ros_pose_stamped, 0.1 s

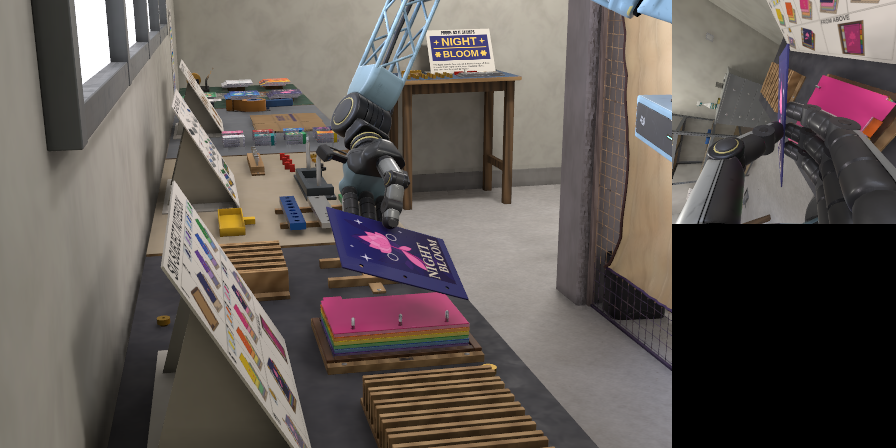R 628 282 178, -20 88 -44, 47 -31 -83, 0, tips 0 -11 175, 30 9 178, 0 9 177, -30 9 177. Camera 561 1594 526, 11 -96 -26, -99 -10 -2
pose: {position: {x: 0.6281, y: 0.2817, z: 0.1775}, orientation: {x: -0.808, y: -0.258, z: -0.046, w: 0.528}}
gripper: {position: 0.0000}
thumb: {thumb_x: 0.0000, thumb_y: -0.0111, thumb_z: 0.1747}
index: {index_x: 0.0303, index_y: 0.0086, index_z: 0.1776}
middle: {middle_x: 0.0000, middle_y: 0.0089, middle_z: 0.1775}
ring: {ring_x: -0.0303, ring_y: 0.0093, ring_z: 0.1772}

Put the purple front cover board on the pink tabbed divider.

pose: {position: {x: 0.6338, y: 0.2610, z: 0.1417}, orientation: {x: -0.806, y: -0.165, z: 0.023, w: 0.569}}
thumb: {thumb_x: 0.0000, thumb_y: 0.0072, thumb_z: 0.1654}
index: {index_x: 0.0303, index_y: -0.0013, index_z: 0.1735}
middle: {middle_x: 0.0000, middle_y: -0.0010, middle_z: 0.1735}
ring: {ring_x: -0.0303, ring_y: -0.0003, ring_z: 0.1734}
